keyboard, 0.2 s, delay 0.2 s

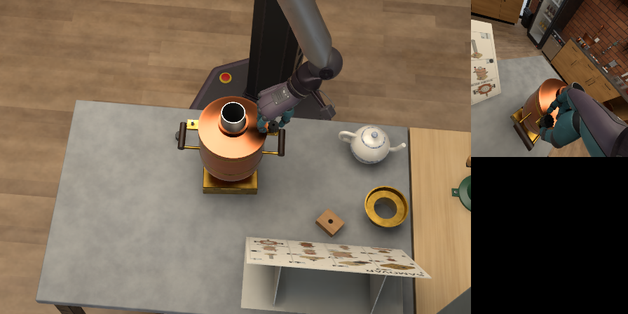R 138 1508 805, 0 100 0, -95 0 -32, 18, tips 14 24 124, 15 70 125, 6 43 72, -10 40 65, -21 39 57. Base. Camera 2571, 3 90 43, 100 -3 0

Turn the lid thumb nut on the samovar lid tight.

> q22 little 0 0 1
